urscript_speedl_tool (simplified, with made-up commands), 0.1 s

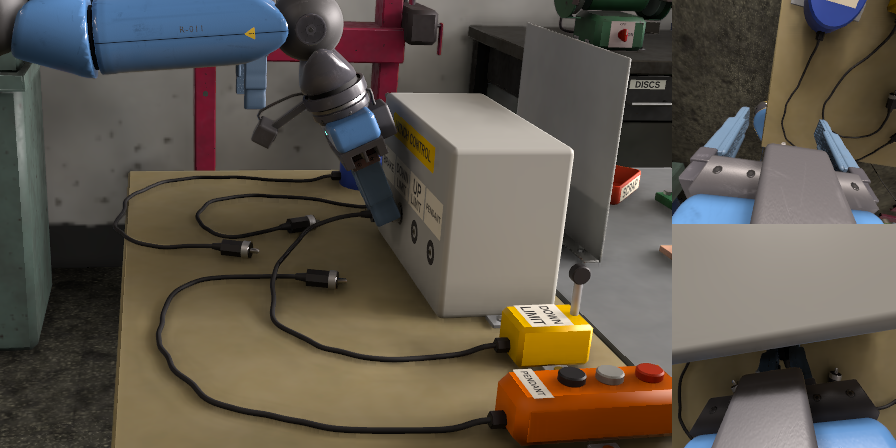R 67 327 1008, 41 91 8, 19 0 -98, 18. L -109 266 1324, 0 100 0, 20 0 -98, 94. Base. Camera 1250, 2 33 95, 100 -5 0

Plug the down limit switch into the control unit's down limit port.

right: speedl(in_tool([0.000, 0.000, 0.000, 0.00, 0.00, 0.00]), a=5)
right: rq_move(254)
left: speedl(in_tool([0.000, 0.000, 0.000, 0.00, 0.00, 0.00]), a=5)
left: rq_move(0)
set_base([0.000, 0.000, 0.00])
